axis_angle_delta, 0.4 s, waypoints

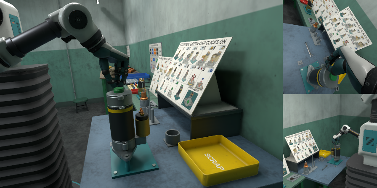R 483 -395 251, 7 -5 -100, 79 61 2, 0, tips 15 38 123, 24 53 126, 6 55 124, -10 43 56, -22 42 51. Base. Camera 460 -960 361, 17 95 -25, 98 -20 -7

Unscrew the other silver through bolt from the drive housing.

position: 0.1 -0.2 0.0; rotation: -0.06 0.05 1.00 42.3; gripper: 0.0; thumb: 0.0 0.8 -0.3; index: -0.2 -0.7 -0.2; middle: 0.0 -0.3 -0.1; ring: 0.0 0.0 0.0; little: 0.1 -0.1 0.0
base: 0.0 0.0 0.0
